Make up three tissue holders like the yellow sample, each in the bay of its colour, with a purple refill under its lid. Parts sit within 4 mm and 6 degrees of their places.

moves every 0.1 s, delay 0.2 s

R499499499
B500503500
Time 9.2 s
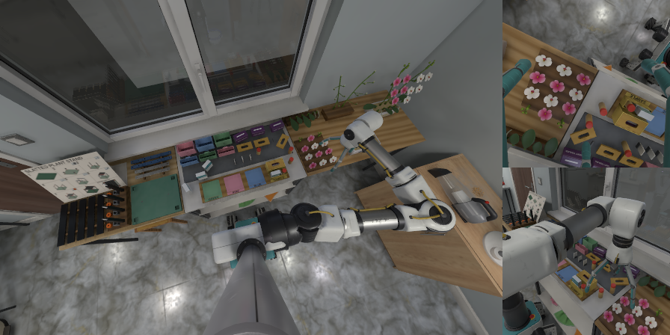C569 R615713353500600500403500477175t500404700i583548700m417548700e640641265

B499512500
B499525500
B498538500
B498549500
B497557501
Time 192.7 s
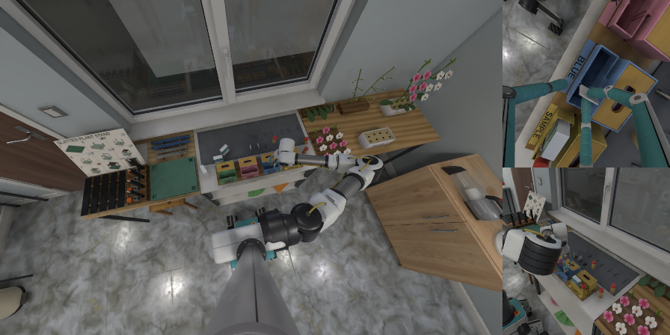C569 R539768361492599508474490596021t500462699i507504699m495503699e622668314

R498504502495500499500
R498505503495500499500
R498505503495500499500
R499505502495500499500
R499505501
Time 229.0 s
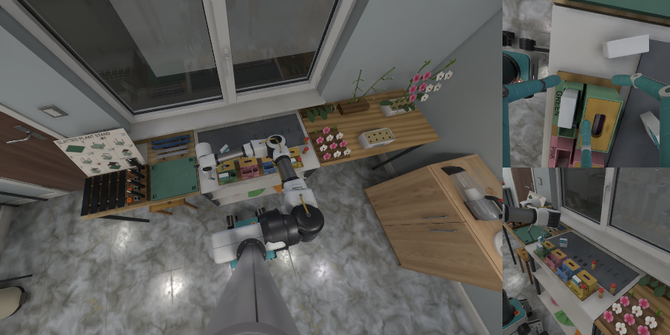C569 R435765346500600498521502598086t500450699i543525699m457525699e528684348

R464497505501526500500
R465497504501526500500
R466498504501525500500
R467499504501525500500
R470500504501525500500
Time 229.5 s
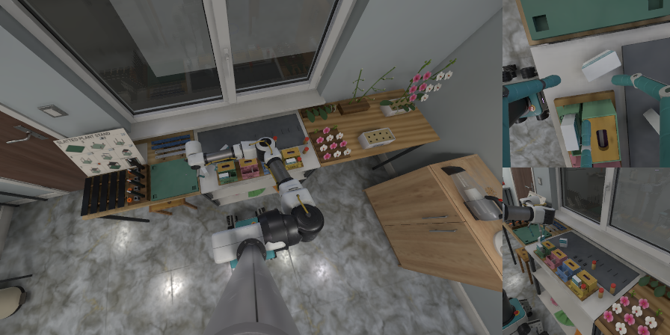C569 R422765348500600499552501585086t500450699i543525699m457525699e515684344

R474502503501525500500
R478503503501525500500
R483504502501524500500e481502490
R488505501501520500500
R492505500501515500500
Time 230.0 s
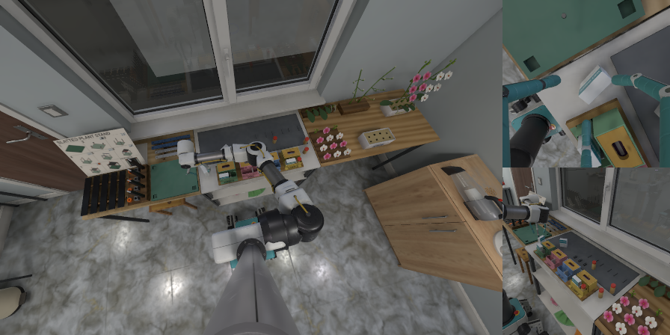C569 R414766350500600499577500564086t500450699i543525699m457525699e505686339

R495504499501509500500
hold
hold
hold
hold
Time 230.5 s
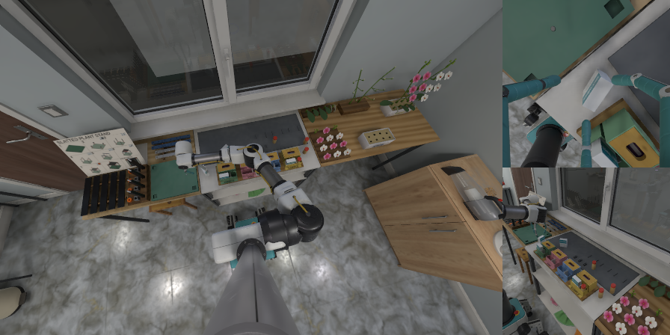C569 R412767350500600500583500556086t500450699i543525699m457525699e503686337

hold
hold
R501499499
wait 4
R499507499
R499514499
R499519499
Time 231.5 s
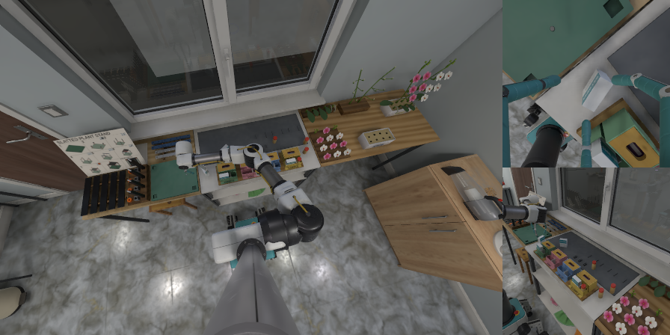C569 R412768350500600500583500556086t500450699i543525699m457525699e503687337

R499519499
R499517499
R499514499
hold
hold
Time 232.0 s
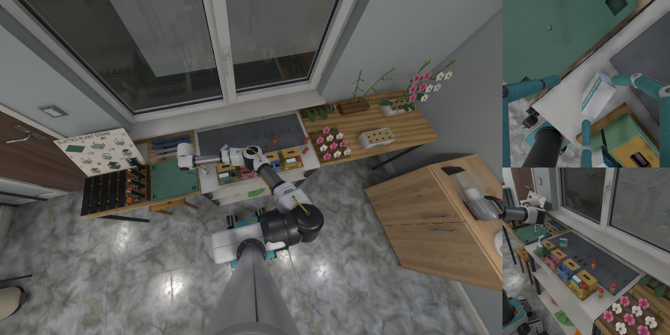C569 R412774350500600500583500556086t500450699i543525699m457525699e502690335

hold
hold
hold
Ri493496500m506496500
hold
Rm506496500
